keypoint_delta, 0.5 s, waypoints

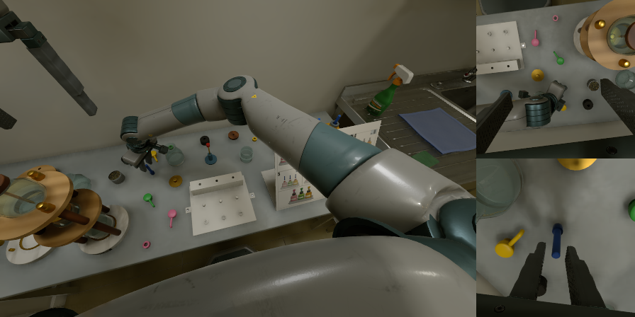R -398 619 391, -32 94 11, -31 0 -95, 29. L -352 210 246, 0 100 0, -97 0 -26, 128. Base. Head -15 55. Camera 1490, 0 82 57, 100 0 0

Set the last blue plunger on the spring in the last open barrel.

R500516500500499500500500500 L500500500 B500500500 E500500
